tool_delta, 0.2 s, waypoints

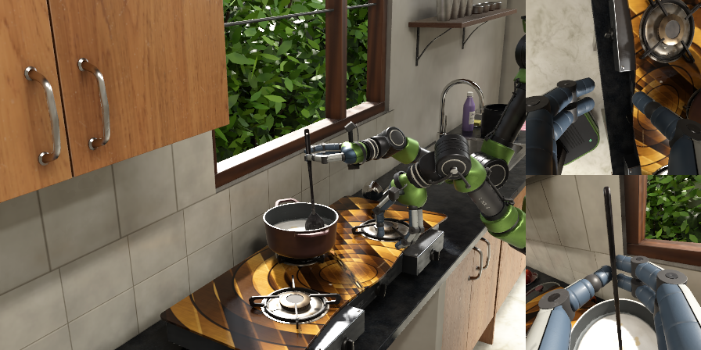R 113 482 1589, -100 6 5, 5 0 100, 0, tips 0 -8 144, 12 8 146, -12 8 146. L 276 587 1271, -30 95 -6, -68 -17 71, 41, tips 0 30 146, 12 -28 147, -12 -28 146. Base. Camera 1638, -1 32 95, 100 4 0

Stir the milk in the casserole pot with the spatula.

R502530526500500500500t500521489i500478488m500477487 L500500500500500500499t500500500i500499500m500500500 B500500500
